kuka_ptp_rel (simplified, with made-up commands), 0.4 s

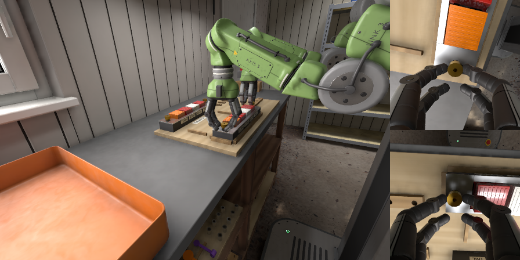R joints -10 -13 25 102 116 152 32, 403 -144 930, 0 0 -100, -7 100 0, 22, tips 19 -19 146, 18 19 147, -18 18 146, -18 -17 146. L joints -7 -9 11 114 110 159 127, 385 163 929, 0 1 -100, -99 -17 0, 21, tips 19 19 147, 18 -19 148, -18 -17 147, -18 17 147. Torso joints 823. Base. Camera 156 652 1152, 52 -75 -40, -83 -55 -6

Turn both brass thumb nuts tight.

R: PTP_REL {A1 0.94, A2 1.10, A3 -2.38, A4 1.70, A5 -0.70, A6 1.04, A7 12.15}
R: GRIP(3.8)
R: SET_thumb({thumb_x 0.0, thumb_y 11.5, thumb_z -4.7})
R: SET_index({index_x 0.0, index_y -17.0, index_z -8.1})
R: SET_middle({middle_x 0.0, middle_y -17.5, middle_z -7.6})
R: SET_ring({ring_x 0.0, ring_y 17.2, ring_z -7.6})
L: PTP_REL {A1 0.21, A2 -0.58, A3 2.38, A4 -2.16, A5 1.10, A6 -0.95, A7 -12.95}
L: GRIP(3.8)
L: SET_thumb({thumb_x -0.5, thumb_y -13.5, thumb_z -6.5})
L: SET_index({index_x 0.0, index_y 20.4, index_z -9.7})
L: SET_middle({middle_x 0.0, middle_y 18.9, middle_z -9.5})
L: SET_ring({ring_x 0.0, ring_y -19.0, ring_z -8.9})
